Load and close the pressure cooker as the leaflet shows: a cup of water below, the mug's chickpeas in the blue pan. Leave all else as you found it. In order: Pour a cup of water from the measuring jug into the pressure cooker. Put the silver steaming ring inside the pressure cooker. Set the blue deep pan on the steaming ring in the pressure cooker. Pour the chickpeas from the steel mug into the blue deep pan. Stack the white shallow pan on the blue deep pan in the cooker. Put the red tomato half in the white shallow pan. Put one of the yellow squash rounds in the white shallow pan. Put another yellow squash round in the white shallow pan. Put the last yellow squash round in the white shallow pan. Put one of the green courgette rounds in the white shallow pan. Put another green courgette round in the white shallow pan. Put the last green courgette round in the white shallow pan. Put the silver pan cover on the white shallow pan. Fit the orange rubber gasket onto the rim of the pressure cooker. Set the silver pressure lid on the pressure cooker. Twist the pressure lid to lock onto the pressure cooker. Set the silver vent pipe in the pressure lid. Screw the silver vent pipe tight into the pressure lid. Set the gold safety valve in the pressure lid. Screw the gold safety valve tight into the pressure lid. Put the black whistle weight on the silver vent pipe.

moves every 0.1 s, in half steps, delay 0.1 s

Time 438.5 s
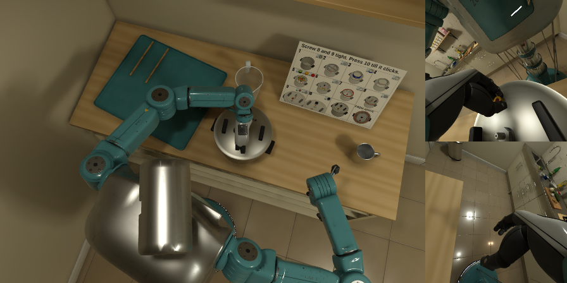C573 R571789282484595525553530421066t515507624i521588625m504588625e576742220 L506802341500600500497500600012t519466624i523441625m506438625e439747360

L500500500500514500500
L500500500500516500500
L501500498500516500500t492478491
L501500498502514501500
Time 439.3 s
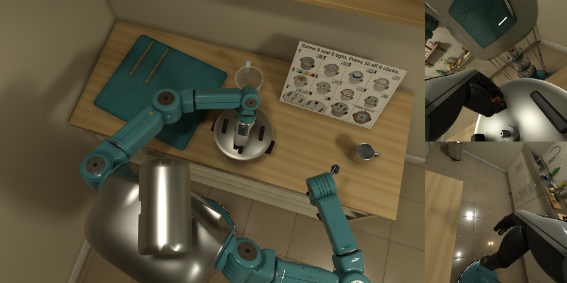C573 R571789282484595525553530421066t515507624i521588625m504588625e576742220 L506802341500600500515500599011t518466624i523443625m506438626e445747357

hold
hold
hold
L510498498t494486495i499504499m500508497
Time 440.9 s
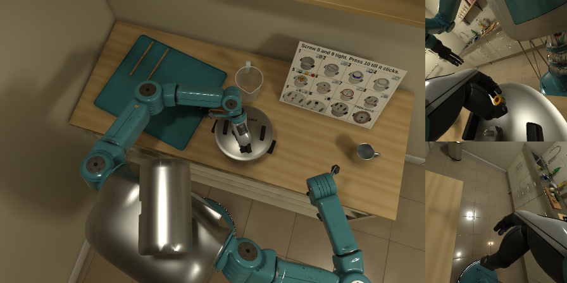C573 R571789282484595525553530421066t515507624i521588625m504588625e576742220 L507802341500600500454500589027t515472625i524432625m506431625e428749366

Lt500495500i500504500m500505500
Lt500495500i500504500m499500500
Li500504500m500499500
Lt500500499i500504500
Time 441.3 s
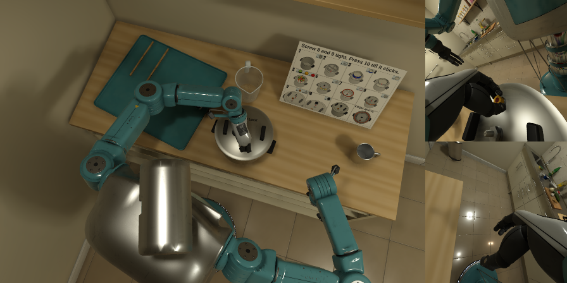C573 R571789282484595525553530421066t515506624i521588625m504588625e576742220 L507802341500600500454500589017t515467625i524436625m506433626e428749366

Lt500498499i499500500m500502499
Lt501486495i499506498m500508497
Lt503474490i498511496m499513495
Lt504470487i498514495m499514494
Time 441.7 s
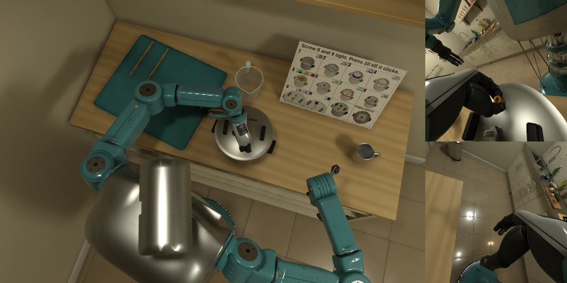C573 R571789282484595525553530421066t515507624i521588625m504588625e576742220 L507802341500600500454500589015t515465624i523438625m506434625e428749366

hold
Lt503471487i498513495m500515494
Lt504469485i498514494m500517493
L503500499500502500500
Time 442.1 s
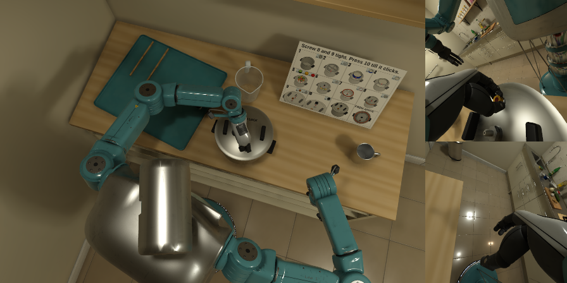C573 R571789282484595525553530421066t515507624i521588625m504588625e576742220 L507802341500600500454500589012t516464624i524439625m506434625e428749366

L503500499500510500500t503469485
L501500498500520500500i497513495
L501500498500526500500
L501500498500528500500
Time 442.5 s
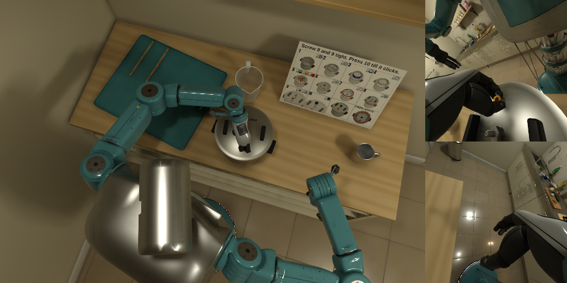C573 R571789282484595525553530421066t515507624i521588625m504588625e576742220 L507802341501600500465501594012t517464624i523439624m506435625e431749364

L501500498500528500500
L501500498502528501500
L501500498502528501500
L499500497500528500500t498469485i498515495m500514494
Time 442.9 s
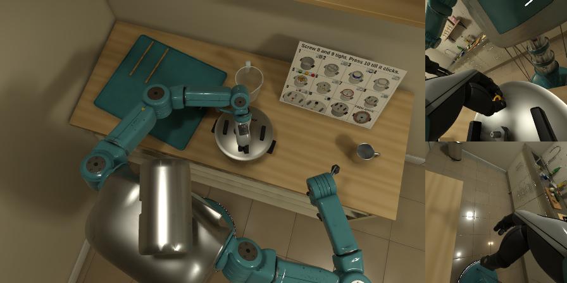C573 R571789282484595525553530421066t515507624i521588625m504588625e576742220 L507802341501600500482500598012t519464624i523439625m506436625e436749362

L498500499500528500500
L499500497500528500500
L499500497501528503500e531488483
L499500497499528502500t496470485i498513495
